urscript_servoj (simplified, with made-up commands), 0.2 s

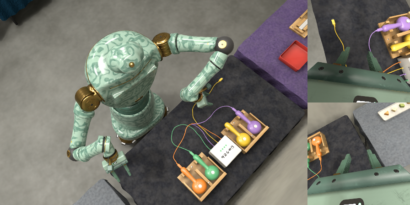R joints 39 45 -3 142 160 145 -15, 496 -328 194, 68 -11 -72, -17 -99 -1, 50. L joints 129 40 -131 133 -147 116 119, 443 295 101, 24 56 -79, 92 -40 0, 53. Torso joints 207. Base. Camera 731 -228 1518, -31 18 -93, 62 78 -6
right: servoj([0.6803, 0.7811, -0.0593, 2.4715, 2.7861, 2.5279, -0.2586])
right: rq_move(140)
left: servoj([2.2513, 0.6906, -2.2843, 2.3134, -2.5585, 2.0173, 2.0691])
left: rq_move(133)
set_torso([0.207])
set_base([0.000, 0.000, 0.0000])

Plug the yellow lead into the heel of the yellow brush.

right: servoj([0.6822, 0.7829, -0.0624, 2.4718, 2.7843, 2.5299, -0.2574])
left: servoj([2.3031, 0.8414, -2.3741, 2.3387, -2.5859, 2.0503, 2.0691])
left: rq_move(127)
